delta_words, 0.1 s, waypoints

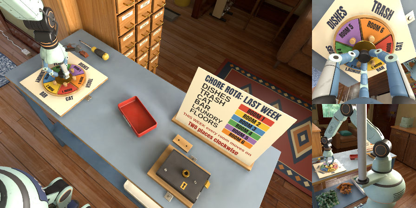R -339 668 590, -1 100 0, -24 0 -97, 29, tips 0 -22 147, 20 11 148, -19 12 147. Base. Camera 724, 7 83 56, 100 -8 0

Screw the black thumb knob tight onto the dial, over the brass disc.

R away 1 cw 14 close 17t500513494i483491491m516490492
